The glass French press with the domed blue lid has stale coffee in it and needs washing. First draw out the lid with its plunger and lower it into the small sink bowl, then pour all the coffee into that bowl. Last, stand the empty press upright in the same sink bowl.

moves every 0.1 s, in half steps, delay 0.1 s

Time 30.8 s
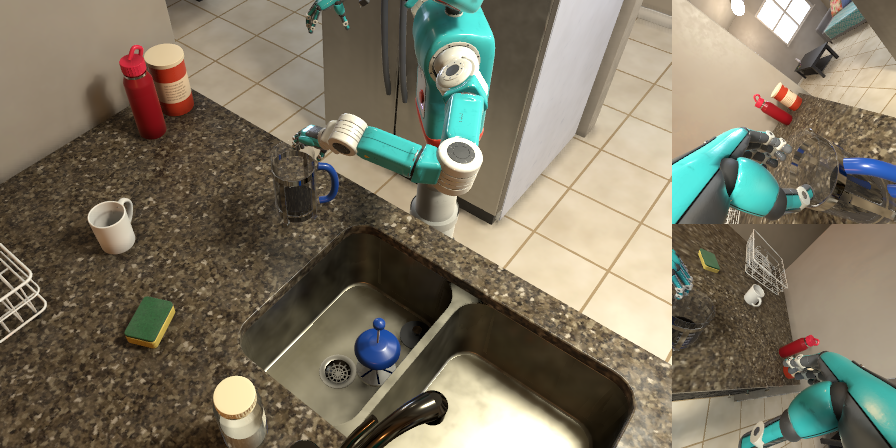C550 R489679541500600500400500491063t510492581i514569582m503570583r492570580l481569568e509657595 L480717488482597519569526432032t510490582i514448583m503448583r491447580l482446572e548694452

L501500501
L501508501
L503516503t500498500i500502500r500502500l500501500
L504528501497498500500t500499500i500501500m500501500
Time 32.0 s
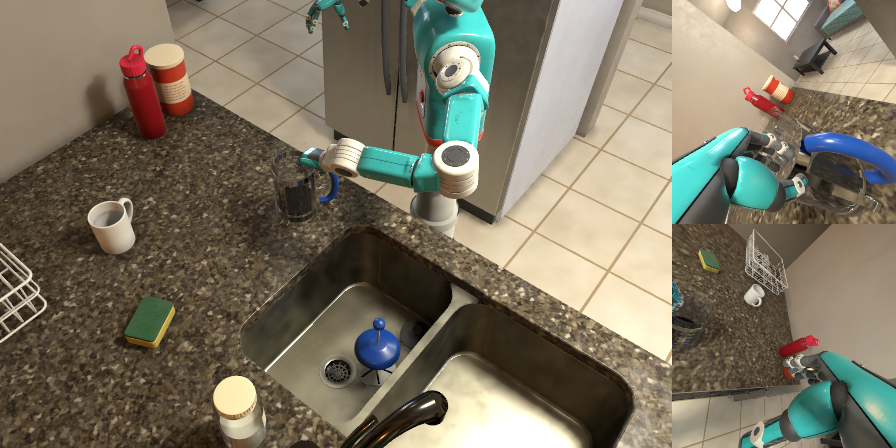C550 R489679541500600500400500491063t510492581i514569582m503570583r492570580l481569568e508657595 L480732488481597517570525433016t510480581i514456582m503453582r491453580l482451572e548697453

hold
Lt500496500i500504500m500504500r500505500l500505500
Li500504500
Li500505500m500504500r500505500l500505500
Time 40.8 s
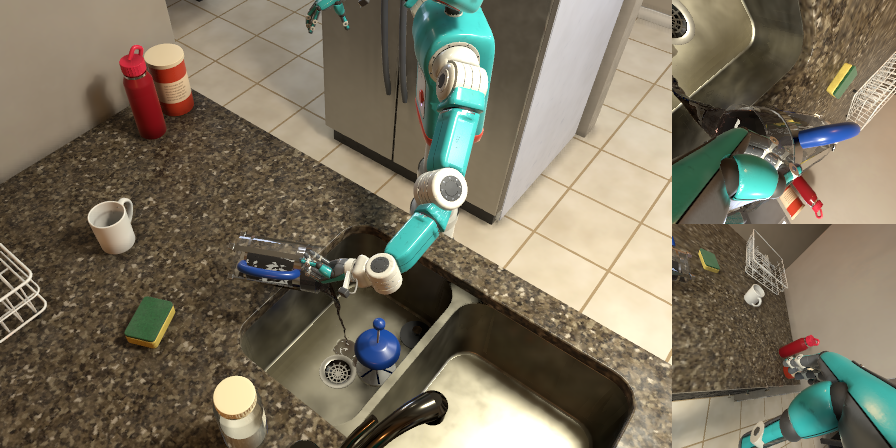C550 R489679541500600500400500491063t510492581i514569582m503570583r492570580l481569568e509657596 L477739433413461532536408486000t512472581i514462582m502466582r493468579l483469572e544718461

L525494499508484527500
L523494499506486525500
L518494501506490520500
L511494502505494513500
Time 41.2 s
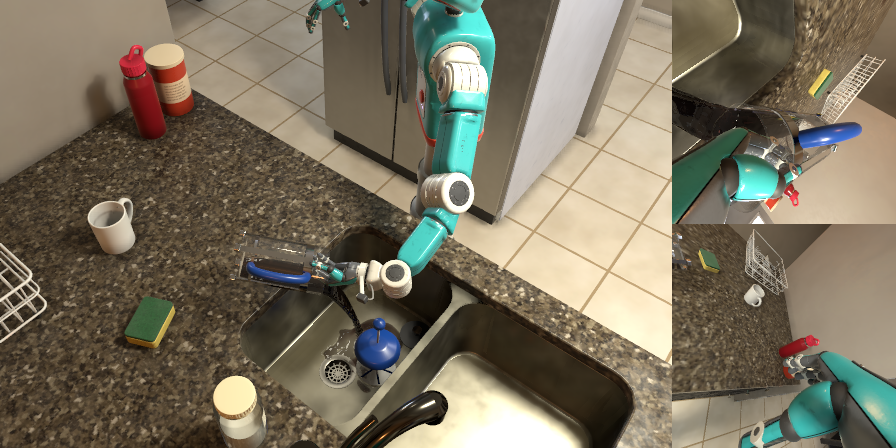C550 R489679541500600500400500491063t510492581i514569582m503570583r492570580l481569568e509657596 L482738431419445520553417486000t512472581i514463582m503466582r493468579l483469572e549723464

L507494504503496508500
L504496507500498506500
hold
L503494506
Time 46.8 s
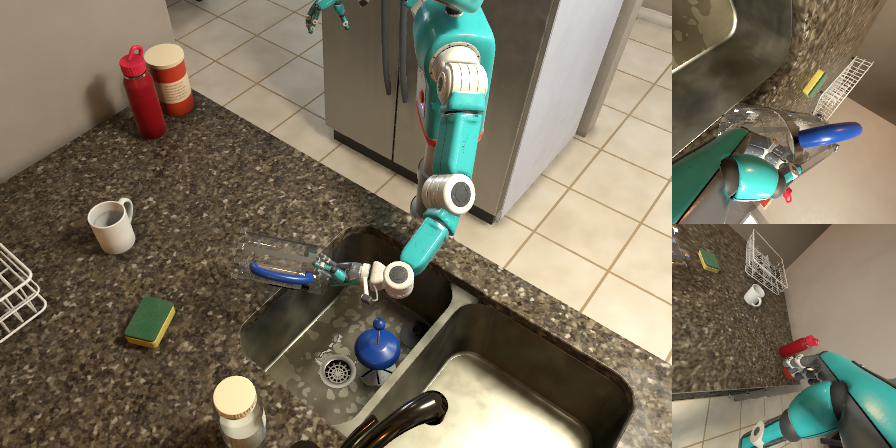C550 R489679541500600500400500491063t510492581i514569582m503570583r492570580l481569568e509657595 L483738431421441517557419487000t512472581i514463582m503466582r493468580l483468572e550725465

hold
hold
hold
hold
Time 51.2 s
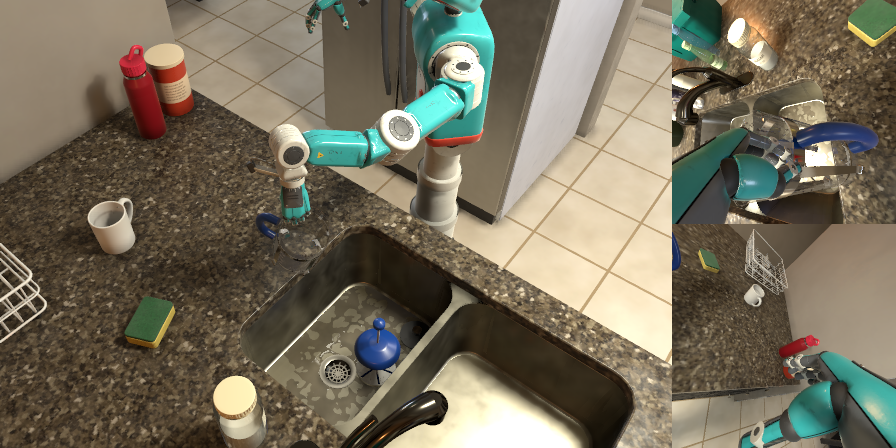C550 R489679541500600500400500491063t510492581i514569582m503570583r492570580l481569568e509656595 L472717444499590543496457590000t513471581i514463582m503467581r492469579l483469572e520689466

L519500485465550497500t500468473i498523485m501509494l501500499
L518502487465550503500
L519504485466550504500e546506472
L521504484468552505500
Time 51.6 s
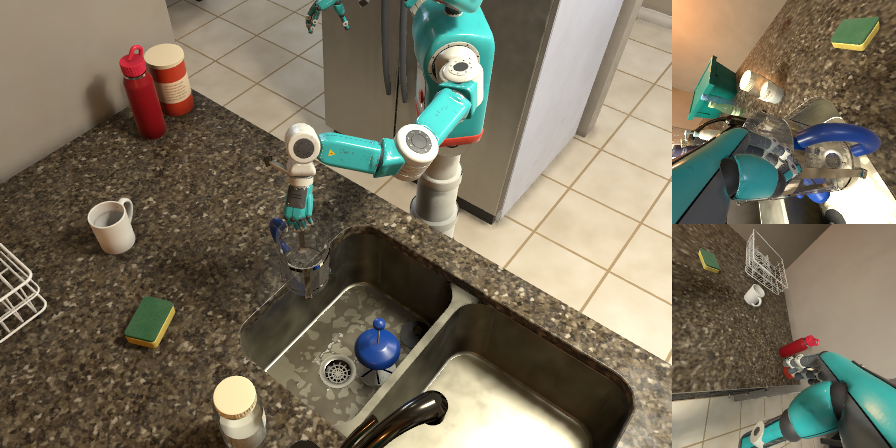C550 R489679541500600500400500491063t510492581i514569582m503570583r492570580l481569568e509657595 L475718439511598515530482594000t512471581i514463582m502467581r492469579l483468571e528692460

L522506482472554507500m501510494
L523508481476556508500
L522510479479556511500
L522512479482554510500m500507496r500502499l501501499
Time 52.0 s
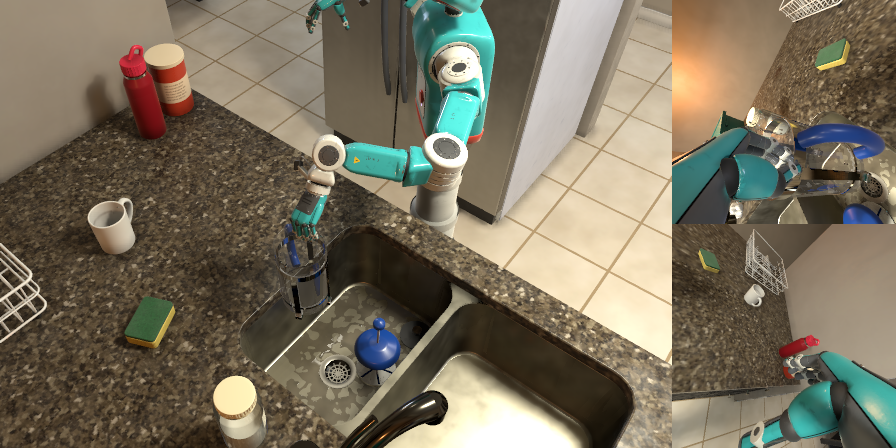C550 R489679541500600500400500491063t510492581i514569582m503570583r492570580l481569568e509657595 L479721434507599492565502576000t513471581i514463582m504467581r492469579l483468571e541693454

L522512482483550509500
L519508485486542509500
L512504490490528507500m500509495
L508500494493518504500
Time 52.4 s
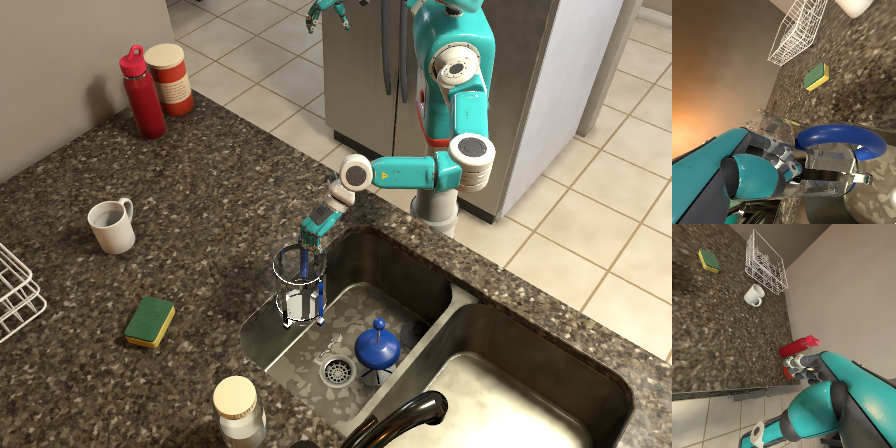C550 R489679541500600500400500491063t510492581i514569582m503570583r492570580l481569568e509657595 L483724429496598480586513549000t513471581i514463582m503467581r491468580l484468571e553691452

hold
Lm499507496r501503499l500501500
hold
hold
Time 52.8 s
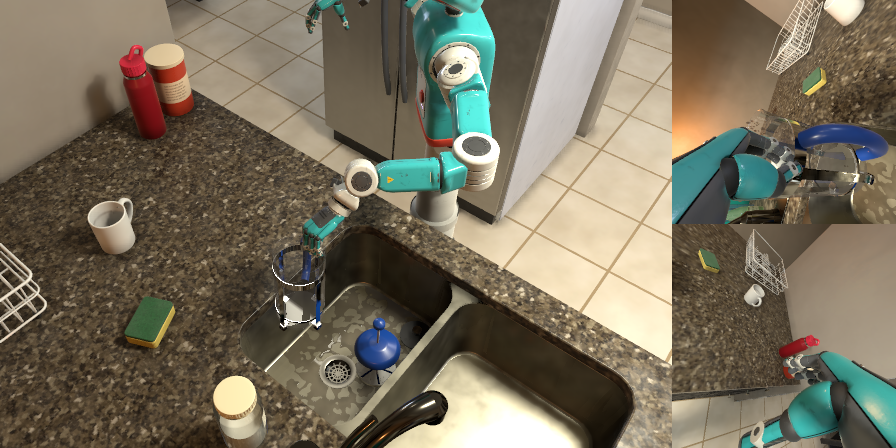C550 R489679541500600500400500491063t510492581i514569582m503570583r492570580l481569568e509657596 L483724429494597478589515544000t513471581i514463582m504467582r491468580l483467571e555690451

hold
hold
Li498522486m499507496r501504498l501502499
hold
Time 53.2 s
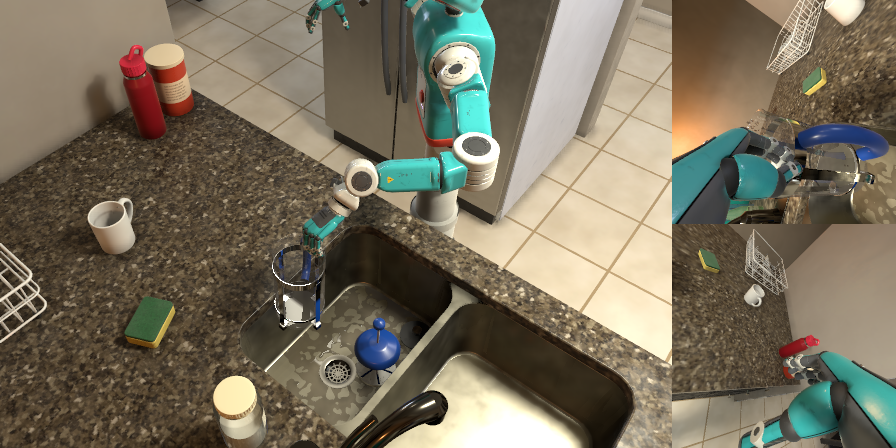C550 R489679541500600500400500491063t510492581i514569582m503570583r492570580l481569568e509657595 L483724429494597478589515544000t513471581i514463582m504467582r492468580l483467572e555690452

hold
Lm500508495
hold
hold
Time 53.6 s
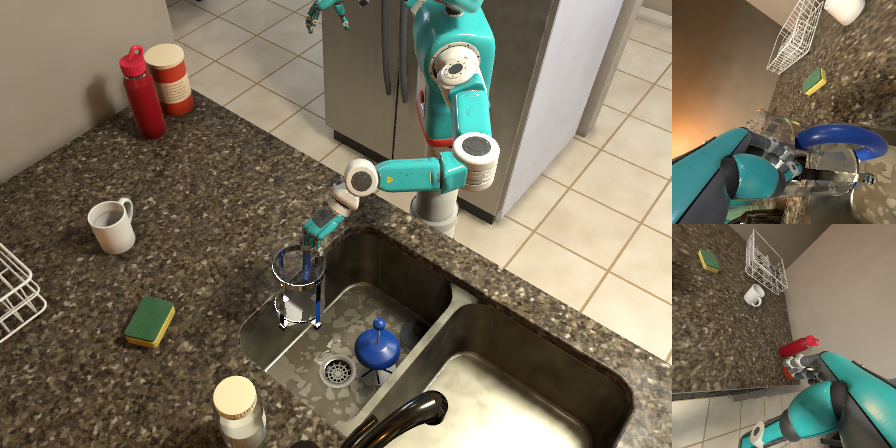C550 R489679541500600500400500491063t510492581i514569582m503570583r492570580l481569568e509657595 L483724429494597478589515544000t513471581i514463582m503467582r492468580l483468571e555690451

hold
hold
hold
hold
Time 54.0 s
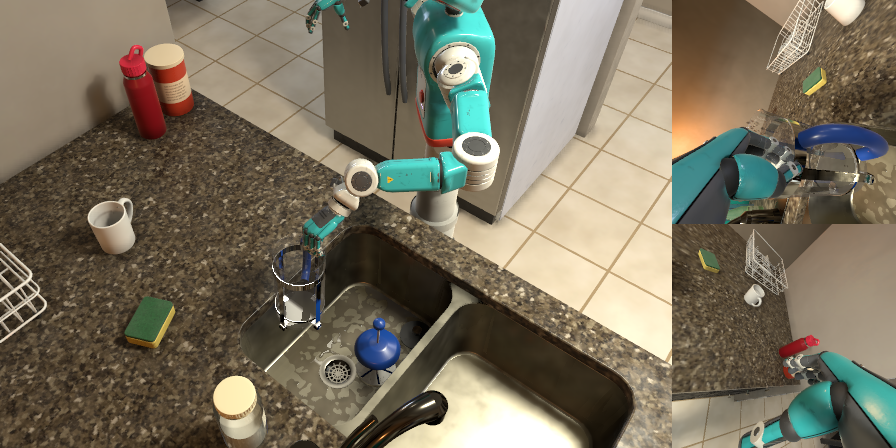C550 R489679541500600500400500491063t510492581i514569582m503570583r492570580l481569568e509657595 L483724429494597478589515544000t513471581i514463582m504467582r492468580l483468571e555690452

hold
hold
hold
hold
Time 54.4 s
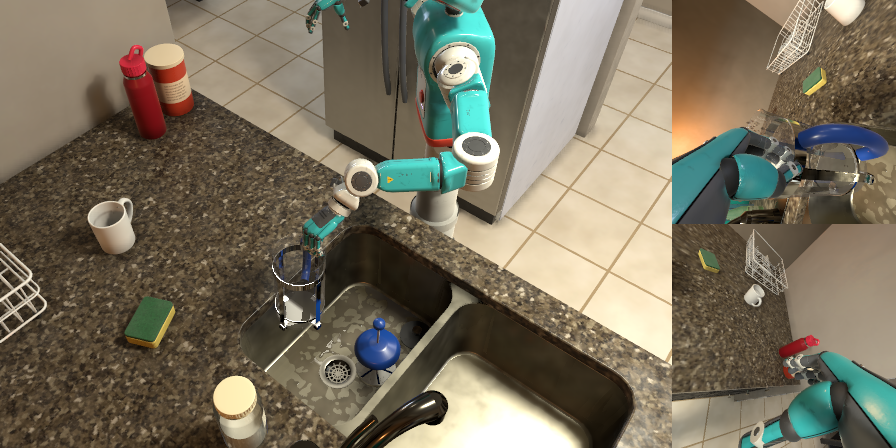C550 R489679541500600500400500491063t510492581i514569582m503570583r492570580l481569568e509657595 L483724429494597478589515544000t513471581i514463582m504467582r492468580l483468571e555690452

hold
hold
hold
hold
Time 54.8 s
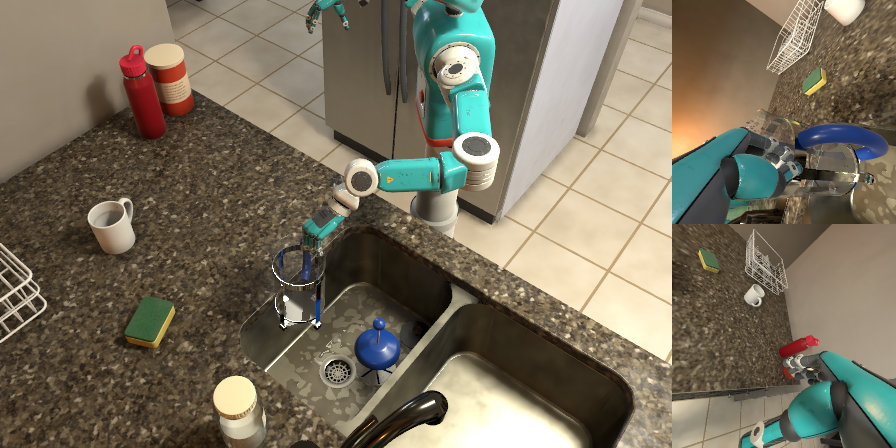C550 R489679541500600500400500491063t510492581i514569582m503570583r492570580l481569568e509657595 L483724429494597478589515544000t513471581i514463582m504467582r492468580l483468571e555690452

hold
hold
hold
Lm500507496l501502499
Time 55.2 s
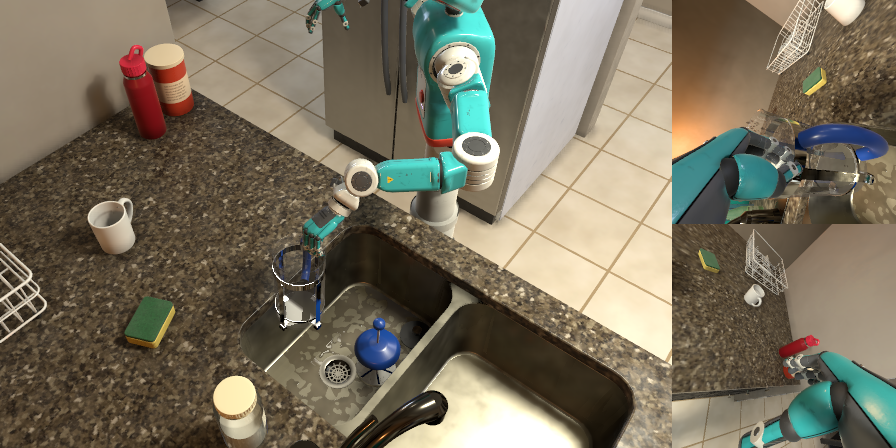C550 R489679541500600500400500491063t510492581i514569582m503570583r492570580l481569568e509657595 L483724429494597478589515544000t513471581i514463582m504467582r492468580l483468571e555690452

hold
Lm499506497r501504498
Li498521487m498504498
Lm498505497
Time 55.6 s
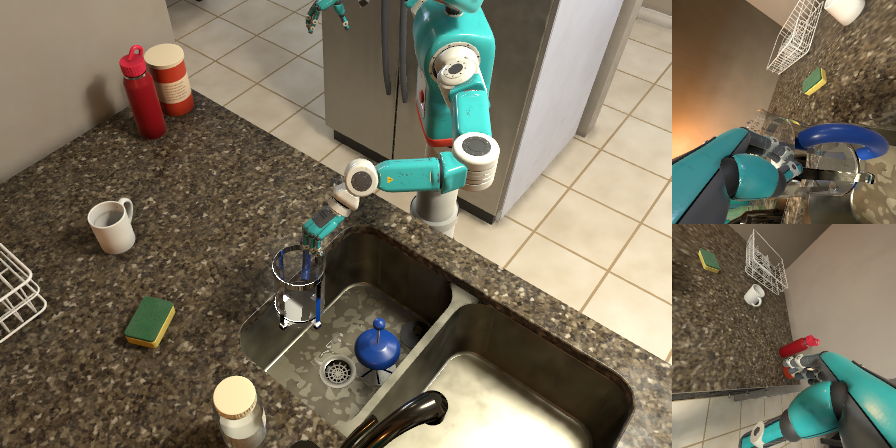C550 R489679541500600500400500491063t510492581i514569582m503570583r492570580l481569568e509657595 L483724429494597478589515544000t513471581i514463582m504467582r492469580l484468571e555690452

Lm499507496
Lm500508495
Li498522486m501510493
L502502504
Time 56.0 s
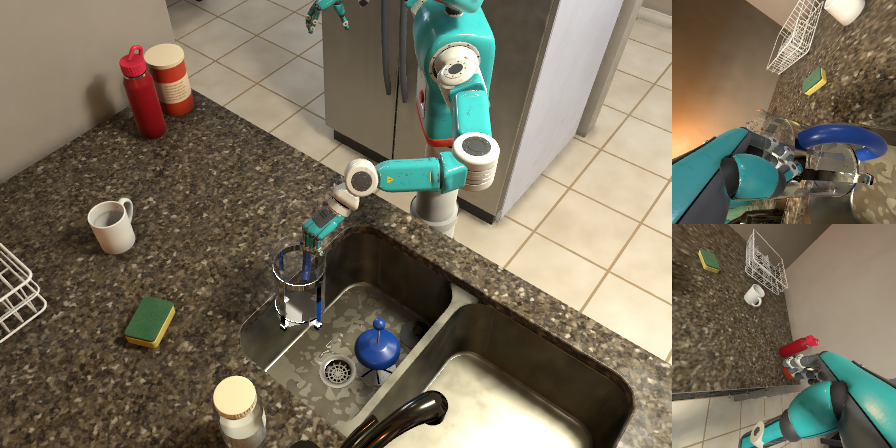C550 R489679541500600500400500491063t510492581i514569582m503570583r492570580l481569568e509657595 L483724429494597478589515544000t513471581i514463582m502467581r492469580l484468571e555690452

L500510506500502500500m500508496
L497524509503502497500m500506497
L495538511503500494500
L496552510501500496500m498505498
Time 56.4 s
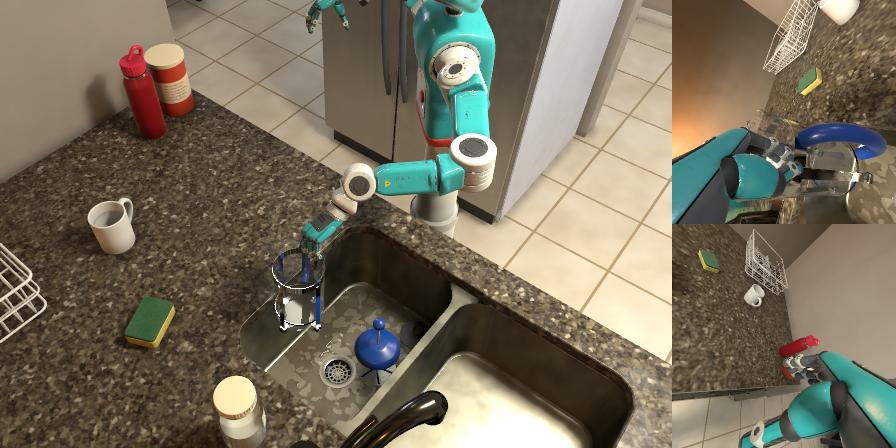C550 R489679541500600500400500491063t510492581i514569582m503570583r492570580l481569568e509657595 L483728429496598480589512544000t513471581i514463582m505467582r492469580l484468571e554691452

L499562507
L500568506500500500500
L502572504i498521487m500508495
L503572503m501509494
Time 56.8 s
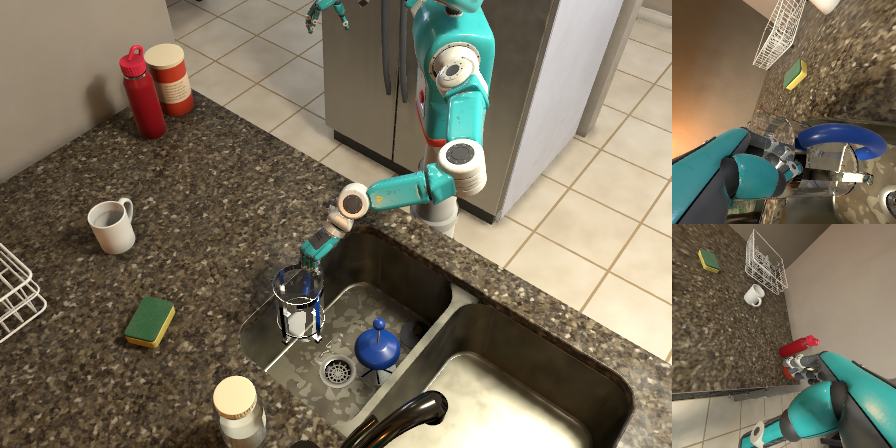C550 R489679541500600500400500491063t510492581i514569582m503570583r492570580l481569568e509657595 L482743430498598481589510544000t513471581i514463582m503467582r492469580l484468571e551695452

L504572504
L504572504m500507495
L502572504i498522487m501509495l500501499
L502572504
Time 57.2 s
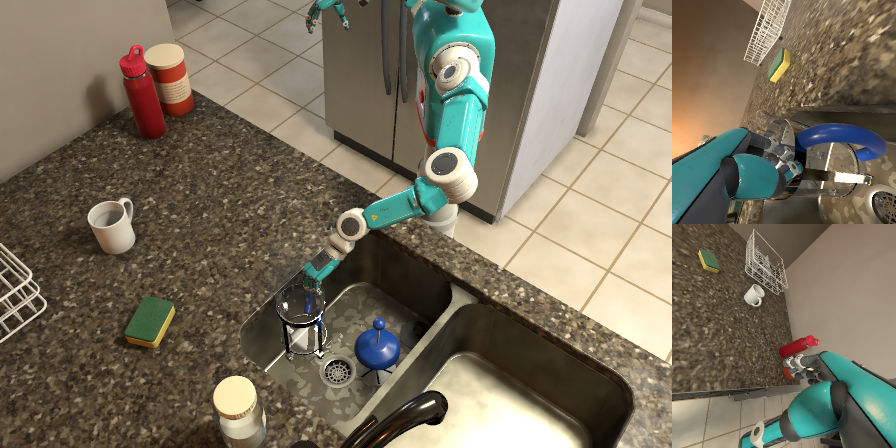C550 R489679541500600500400500491063t510492581i514569582m503570583r492570580l481569568e509657595 L482759430498598481589510544000t513471581i514463582m503467582r492469580l484468571e547701454

L503572503
L503568503
L504562504
L504550504
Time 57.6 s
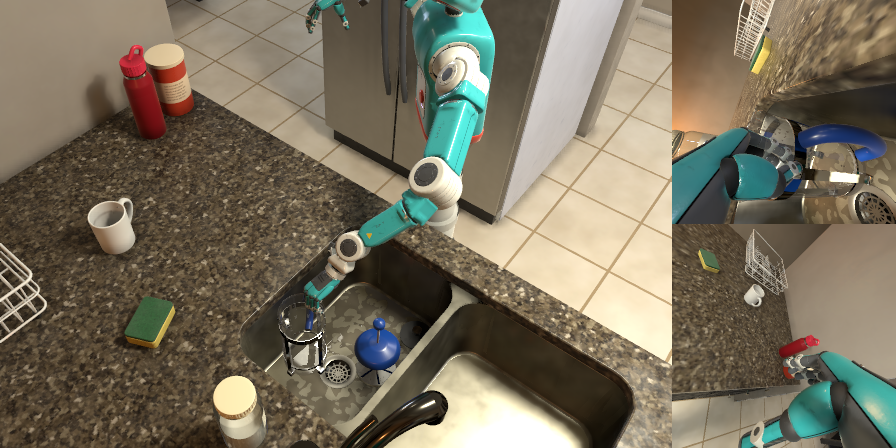C550 R489679541500600500400500491063t510492581i514569582m503570583r492570580l481569568e509657595 L482775430498598481589510544000t513471581i514463582m503468582r492469580l484468571e541710458

L502536504
L502522504
L504512504
L504506504
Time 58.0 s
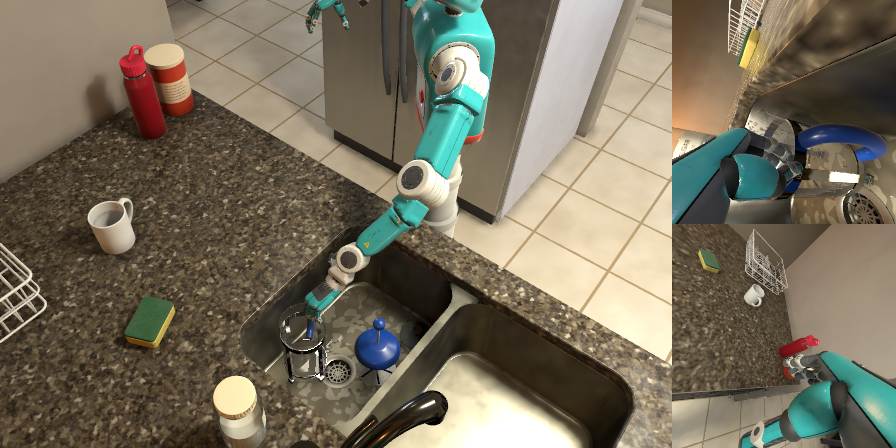C550 R489679541500600500400500491063t510492581i514569582m503570583r492570580l481569568e509657595 L481783430498598481589510544000t513471581i514463583m503468582r492469580l484468571e536717464

L504502504
L502500504
L503498506t500468474i498521487m501509494
L503498506500500500500t498482490i499511495m501504497r500502499l500501500
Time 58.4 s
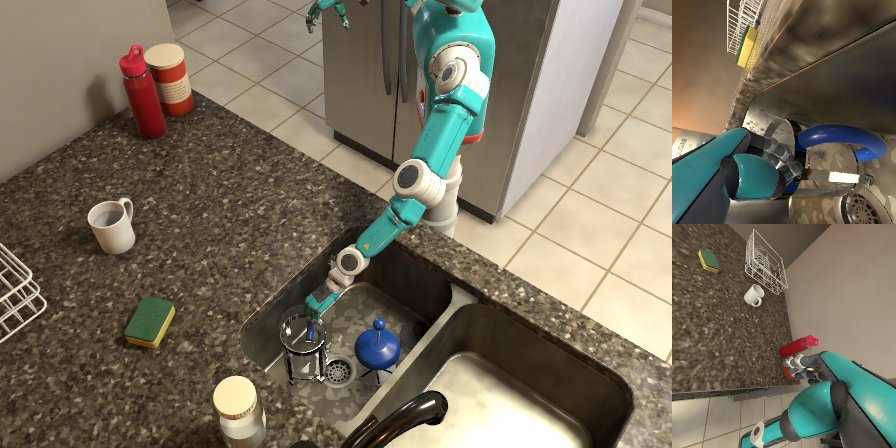C550 R489679542500600500400500491063t510492581i514569582m503570583r492570580l481569568e509657595 L481785430498598481589511544000t513471581i514463582m503468582r492469580l484468570e535719465

Lt500501500i500499500m500499500r500499500l500499500
Lt500502500i501498500m500498500r500497500l500498500
Lt500504500i501496500m499496500r500496500l499495501
L504498504t499511501i501489500m499486501r500485501l498488501
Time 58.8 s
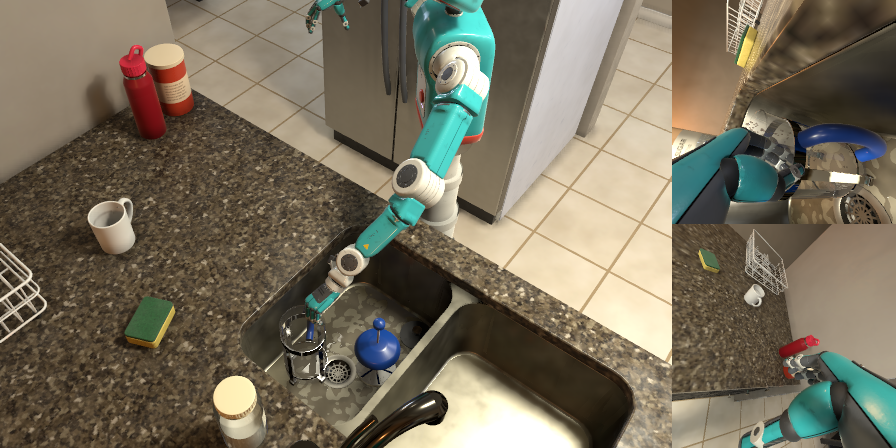C550 R489679541500600500400500491063t510492581i514569582m503570583r492570580l481569568e508657595 L481785430498598481589510544000t514474581i514461583m503466582r492467580l484467571e534719466

Lt497516501i500485500m500486501r500487501l498488502
Lt497512500i500486499m500489500r500491500l499488501
Lt498506500i500496500r500493500l500492500
Lt499501500i500503500m500498500
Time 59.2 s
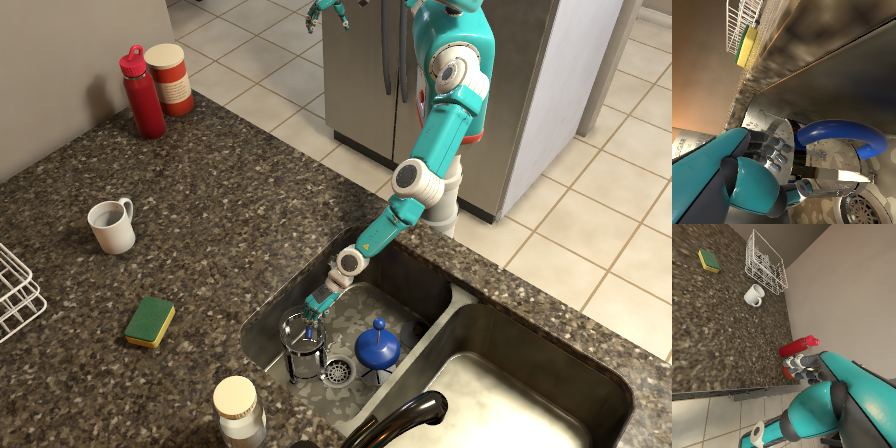C550 R489679541500600500400500491063t510492581i514569582m503570583r492570580l481569568e508657595 L481785430498598481589510544029t511488582i514446582m502451582r492454580l482452573e534719466

Ll500497500
hold
hold
hold
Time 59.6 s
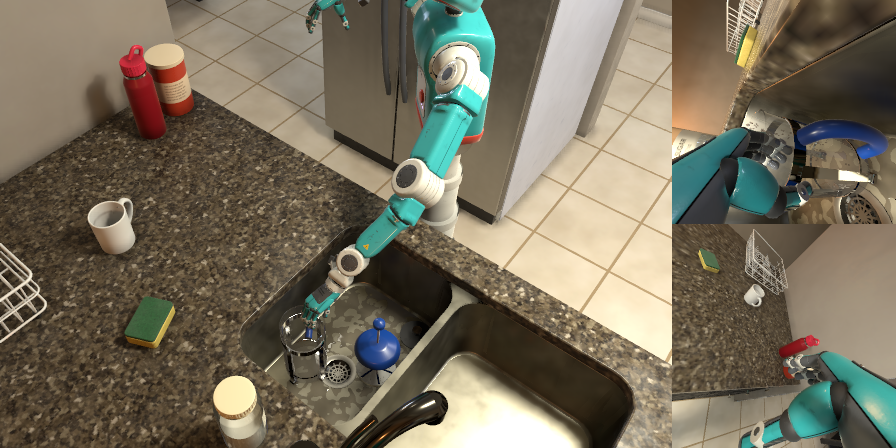C550 R489679541500600500400500491063t510492581i514569582m503570583r492570580l481569568e508657595 L481785430498598481589510544028t510488582i514450583m502450583r492450580l482448572e534719466

hold
hold
hold
hold
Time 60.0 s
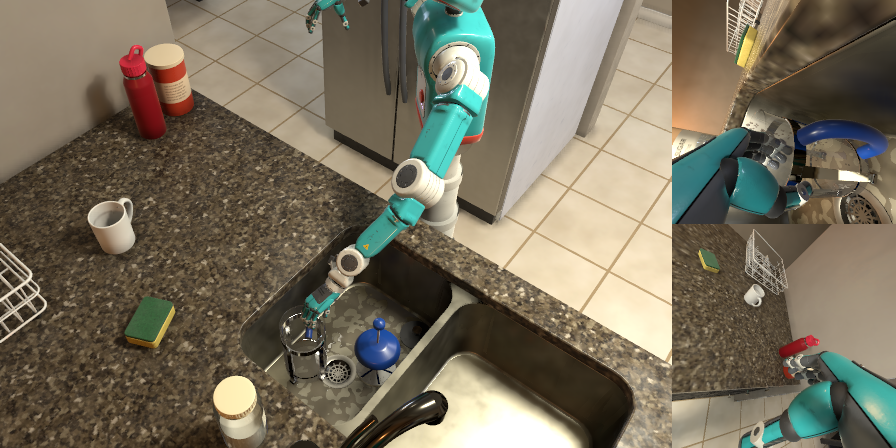C550 R489679541500600500400500491063t510492581i514569582m503570583r492570580l481569568e508657595 L481785430498598481589510544028t510488582i514450583m502450583r492450580l482448572e534719466

L506492505t500501500i500499500m500499500r500499500l500499500
L506488505t500504500i500497500m500496500r500496500l500497500
L506482505
L506474505499500499500t500505500i500495500m500495500r500495500l500496500
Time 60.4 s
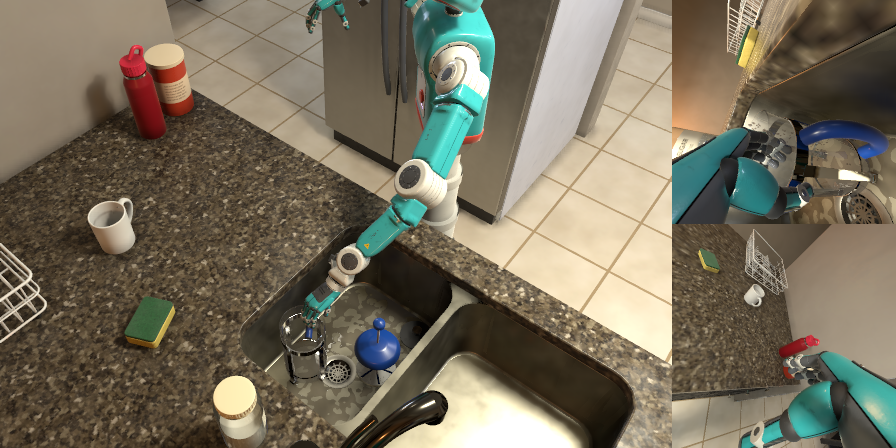C550 R489679541500600500400500491063t510492581i514569582m503570583r492570580l481569568e508657595 L482784430498598481589510544032t510490582i514448583m502448583r492447581l482446573e535718465

L506466505r500497500
L504460504t500504500i500496500m500496500r500496500l500497500
L504452504l500498500e513464477
L506444505t500503500i500498500l500498499
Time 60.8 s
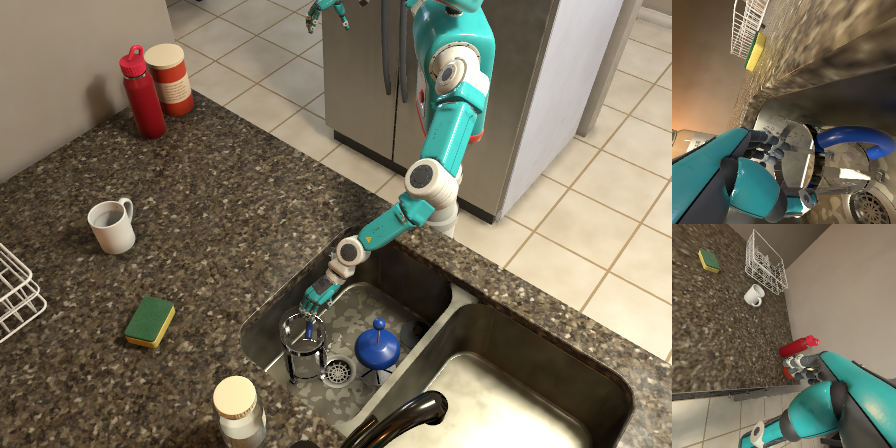C550 R489679541500600500400500491063t510492581i514569582m503570583r492570580l481569568e509657595 L482777430499598480589510544041t510495582i514443583m502443583r492443581l482442572e539714460

L516434507
L523426508
L530420509
L534420510
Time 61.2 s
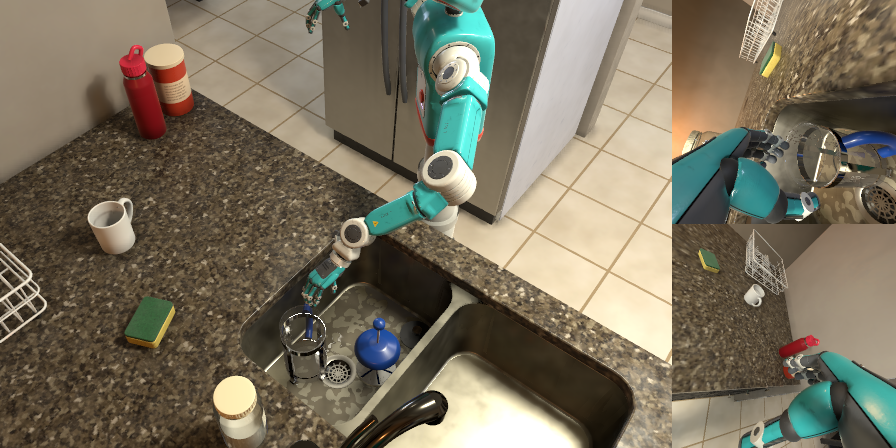C550 R489679541500600500400500491063t510492581i514569582m503570583r492570580l481569568e508657595 L485762431499598480589510544045t510497582i514442583m502442583r492442581l482443572e546703454

L530434509
L521456506
L510476504
hold
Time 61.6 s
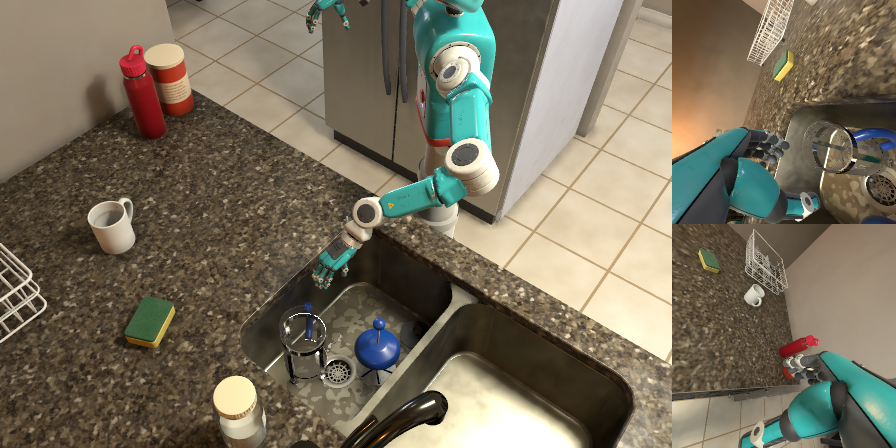C550 R489679542500600500400500491063t510492581i514569582m503570583r492570580l481569568e508657595 L490751432499598480589510544045t510497582i514442583m502442583r492442581l482443572e555694452

L502498504
hold
hold
hold
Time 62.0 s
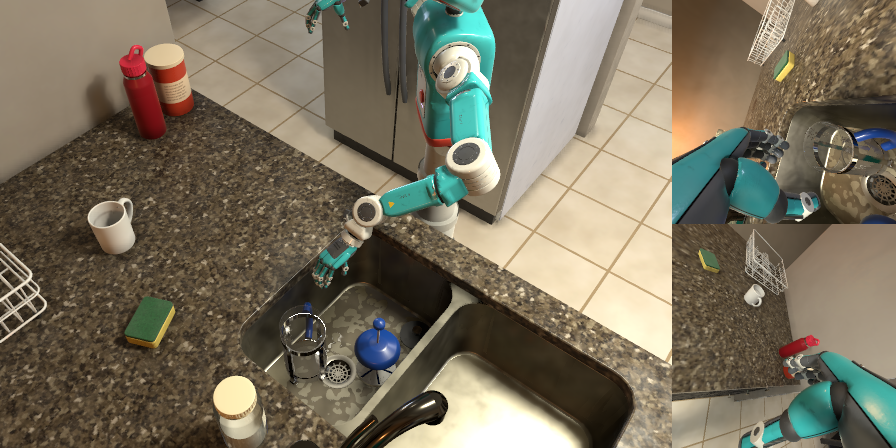C550 R489679541500600500400500491063t510492581i514569582m503570583r492570580l481569568e508657595 L490750432499598480589510544045t510497582i514442583m502442583r492442581l482443572e555694452

hold
hold
hold
hold
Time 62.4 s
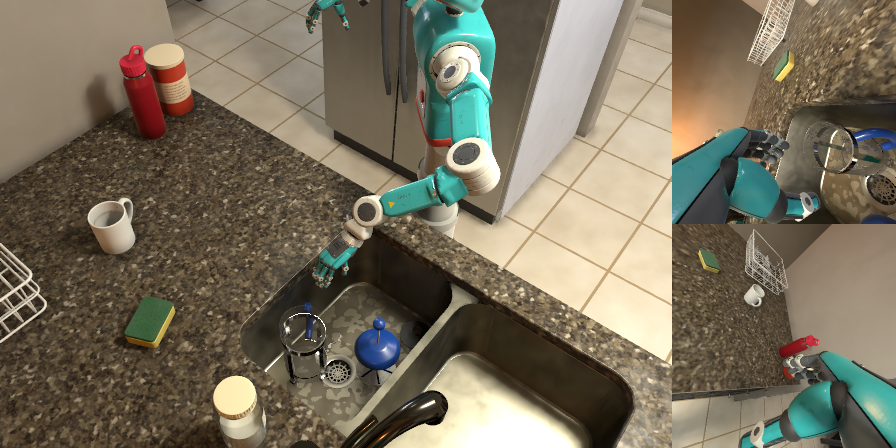C550 R489679541500600500400500491063t510492581i514569582m503570583r492570580l481569568e508657595 L490750432499598481589510544045t510497582i514442583m502442583r492442581l482443572e555694452

hold
hold
hold
hold
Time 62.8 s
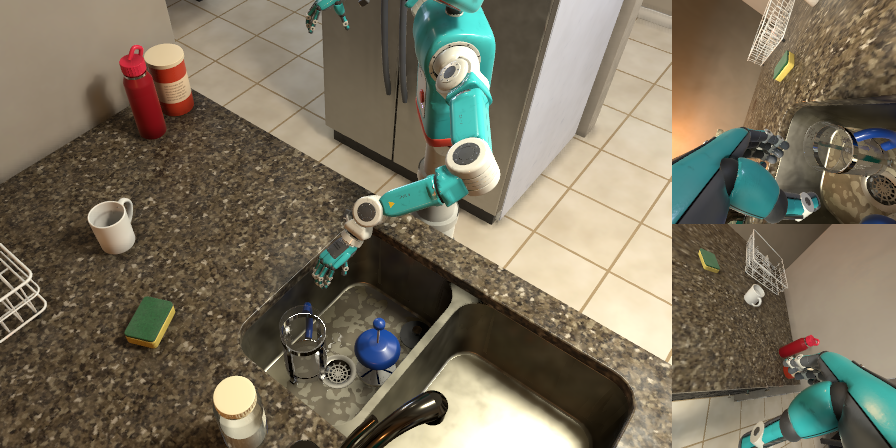C550 R489679541500600500400500491063t510492581i514569582m503570583r492570580l481569568e508657595 L490750432499598481589510544045t510497582i514442583m502442583r492442581l482443572e555694452

hold
hold
hold
hold
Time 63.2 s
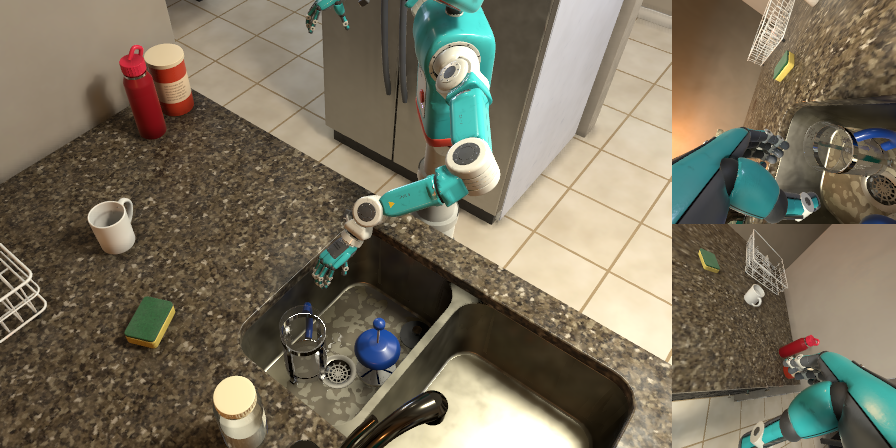C550 R489679541500600500400500491063t510492581i514569582m503570583r492570580l481569568e508657595 L490750432499598481589510544045t510497582i514442583m502442583r492442581l482443572e555694452

hold
hold
hold
hold
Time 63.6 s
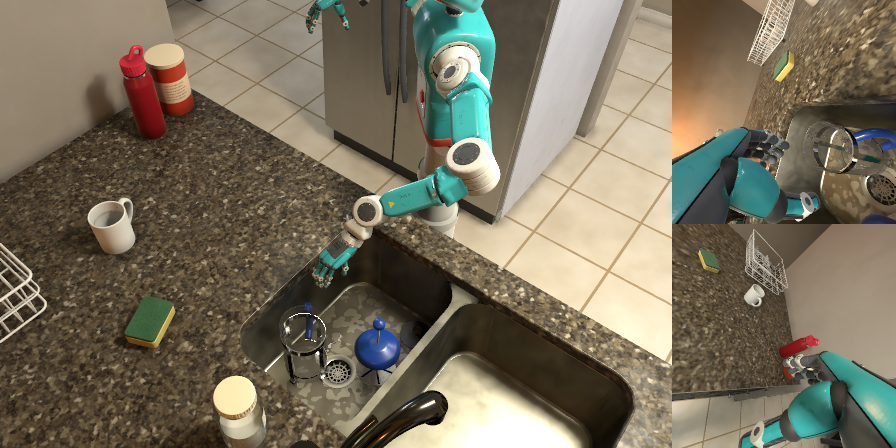C550 R489679541500600500400500491063t510492581i514569582m503570583r492570580l481569568e508657595 L490750432499598481589510544045t510497582i514442583m502442583r492442581l482443572e555694452

hold
hold
hold
hold
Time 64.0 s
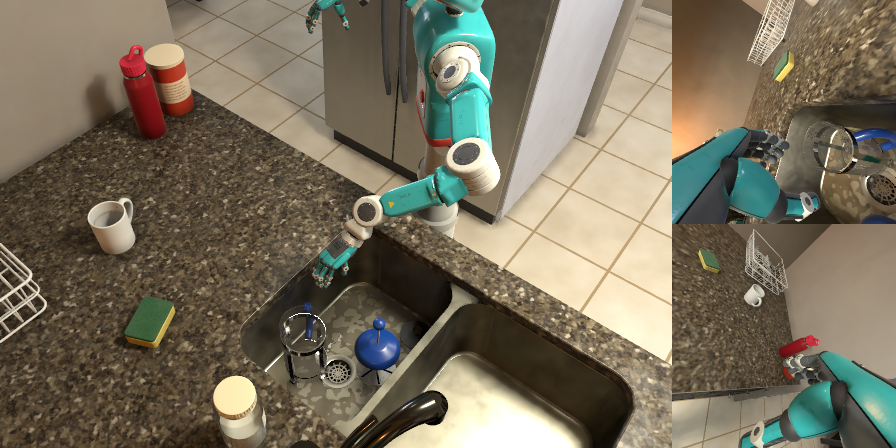C550 R489679541500600500400500491063t510492581i514569582m503570583r492570580l481569568e508657595 L490750432499598481589510544045t510497582i514442583m502442583r492442581l482443572e555694452

hold
hold
hold
hold
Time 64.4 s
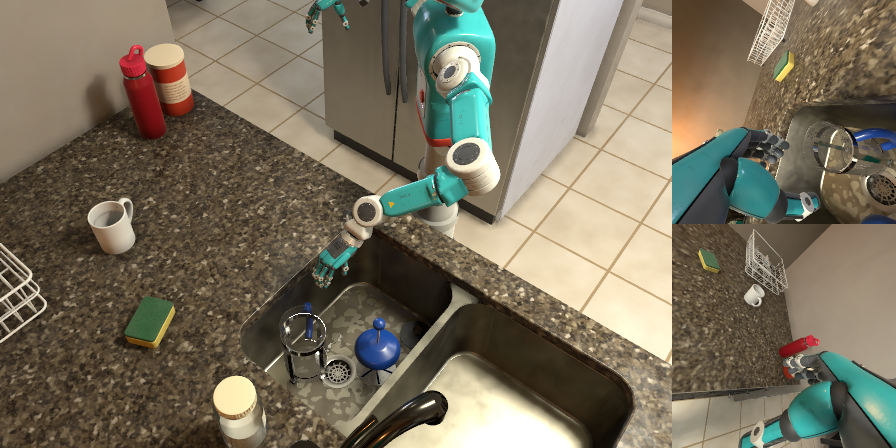C550 R489679541500600500400500491063t510492581i514569582m503570583r492570580l481569568e508657595 L490750432499598481589510544045t510497582i514442583m502442583r492442581l482443572e555694452

hold
hold
hold
hold
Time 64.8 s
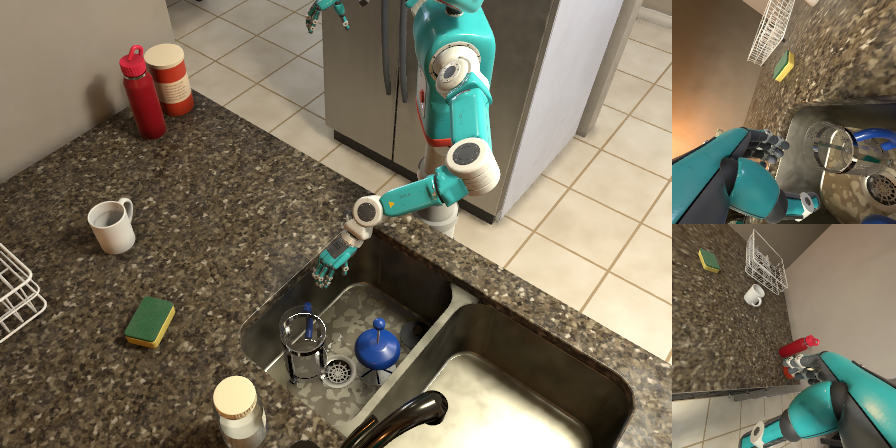C550 R489679541500600500400500491063t510492581i514569582m503570583r492570580l481569568e508657595 L490750432499598481589510544045t510497582i514442583m502442583r492442581l482443572e555694452

hold
hold
hold
hold
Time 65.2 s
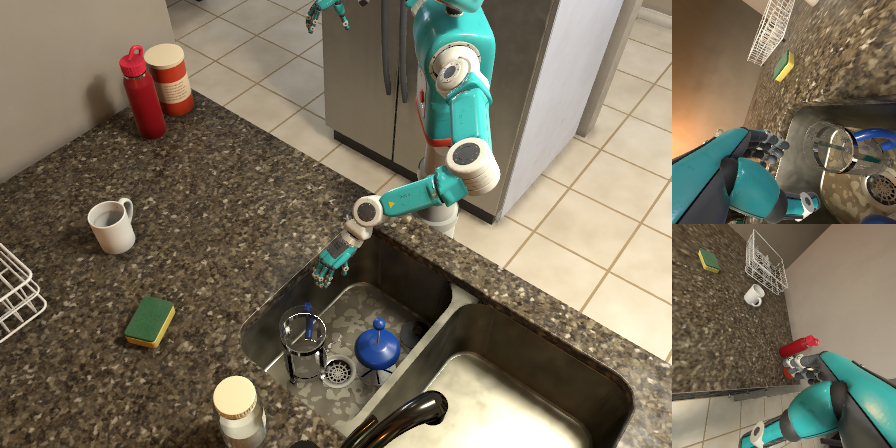C550 R489679541500600500400500491063t510492581i514569582m503570583r492570580l481569568e508657595 L490750432499598481589510544045t510497582i514442583m502442583r492442581l482443572e555694452

hold
hold
hold
hold
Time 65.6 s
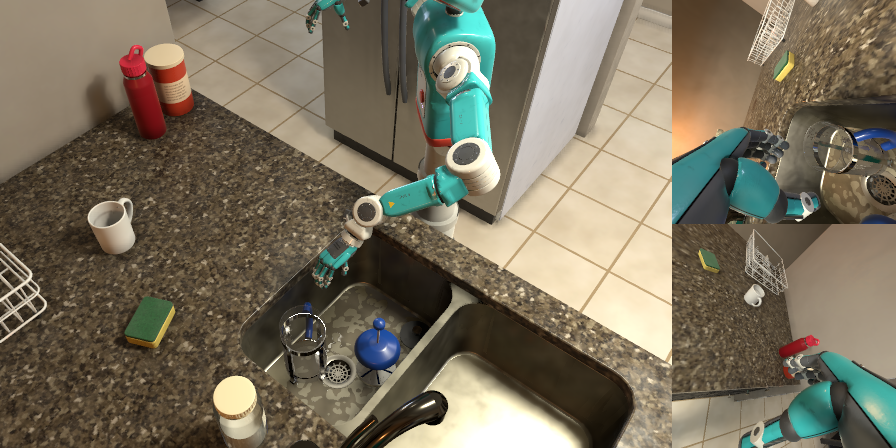C550 R489679541500600500400500491063t510492581i514569582m503570583r492570580l481569568e508657595 L490750432499598481589510544045t510497582i514442583m502442583r492442581l482443572e555694452

hold
hold
hold
hold
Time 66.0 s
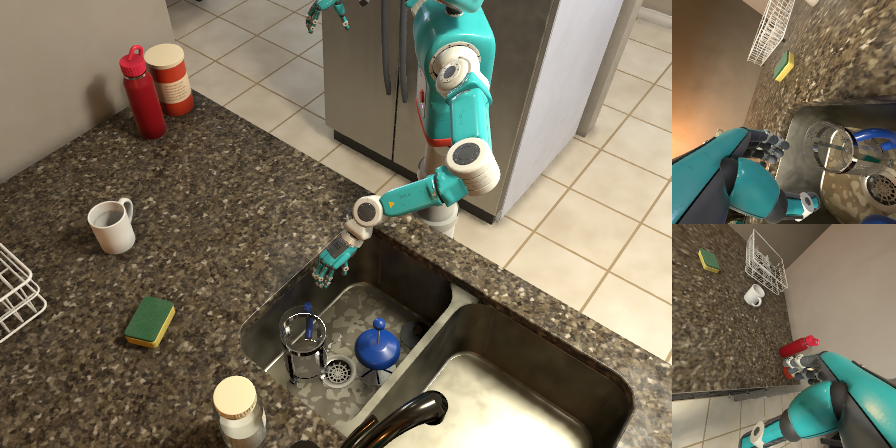C550 R489679541500600500400500491063t510492581i514569582m503570583r492570580l481569568e508657595 L490750432499598481589510544045t510497582i514442583m502442583r492442581l482443572e555694452

hold
hold
hold
hold
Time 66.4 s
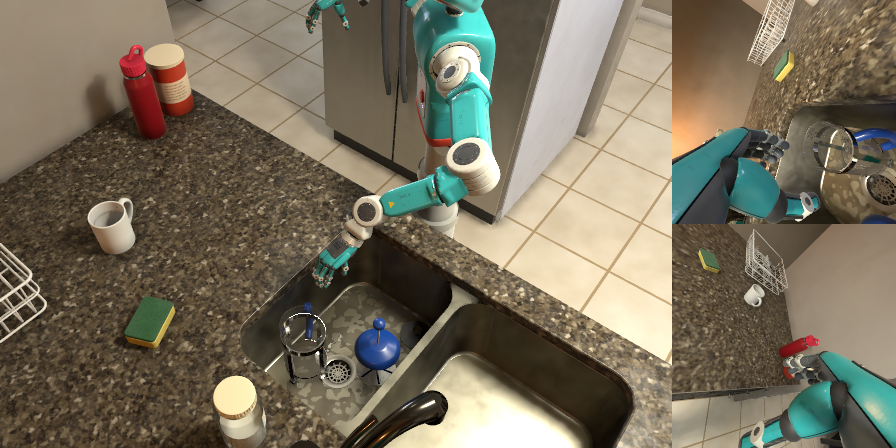C550 R489679541500600500400500491063t510492581i514569582m503570583r492570580l481569568e508657595 L490750432499598481589510544045t510497582i514442583m502442583r492442581l482443572e555694452

hold
hold
hold
hold
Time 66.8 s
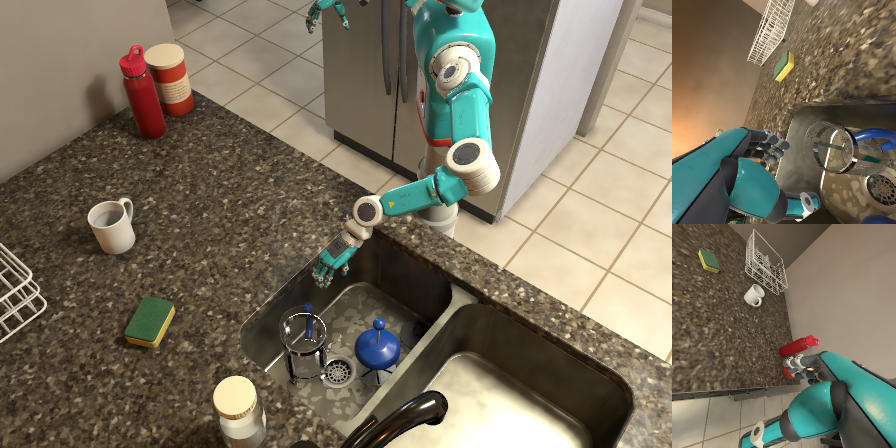C550 R489679541500600500400500491063t510492581i514569582m503570583r492570580l481569568e508657595 L490750432499598481589510544045t510497582i514442583m502442583r492442581l482443572e555694452

hold
hold
hold
hold
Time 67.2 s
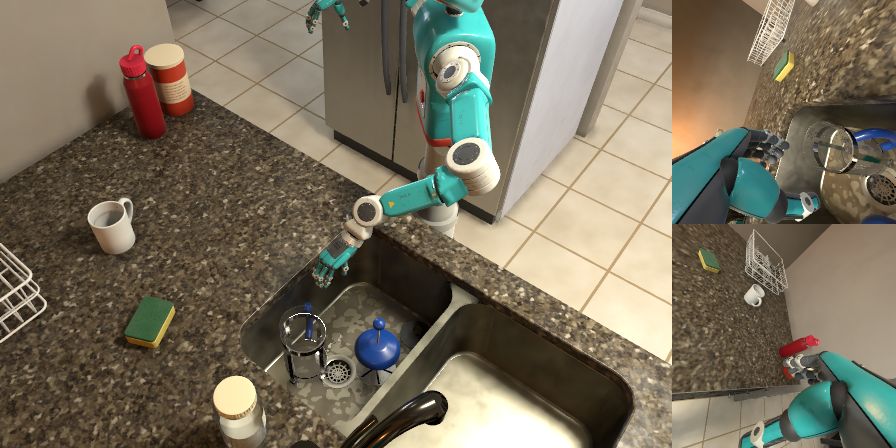C550 R489679541500600500400500491063t510492581i514569582m503570583r492570580l481569568e508657595 L490750432499598481589510544045t510497582i514442583m502442583r492442581l482443572e555694452

hold
hold
hold
hold
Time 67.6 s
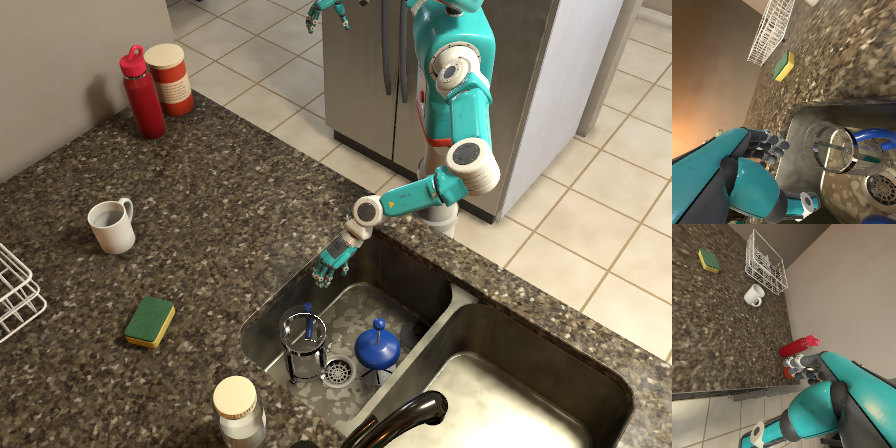C550 R489679541500600500400500491063t510492581i514569582m503570583r492570580l481569568e508657595 L490750432499598481589510544045t510497582i514442583m502442583r492442581l482443572e555694452

hold
hold
hold
hold
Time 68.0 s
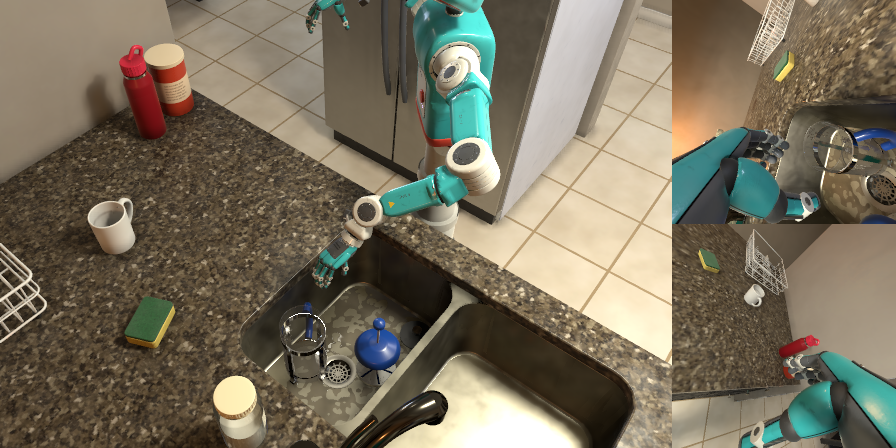C550 R489679541500600500400500491063t510492581i514569582m503570583r492570580l481569568e508657595 L490750432499598481589510544045t510497582i514442583m502442583r492442581l482443572e555694452

hold
hold
hold
hold
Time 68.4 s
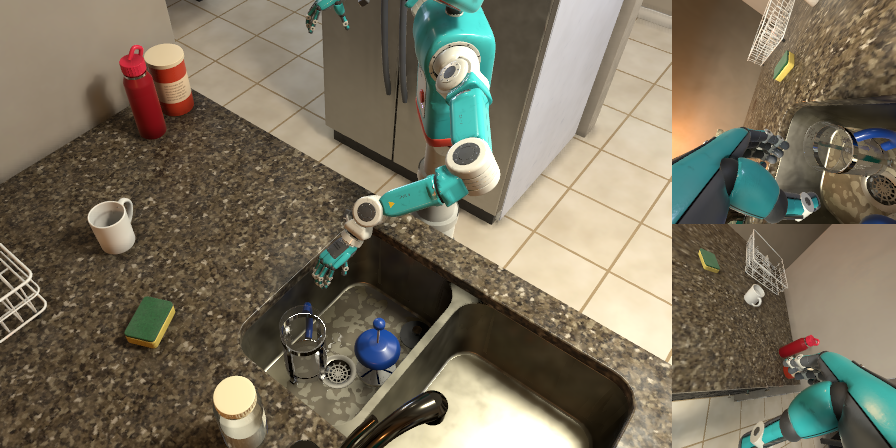C550 R489679541500600500400500491063t510492581i514569582m503570583r492570580l481569568e508657595 L490750432499598481589510544045t510497582i514442583m502442583r492442581l482443572e555694452

hold
hold
hold
hold
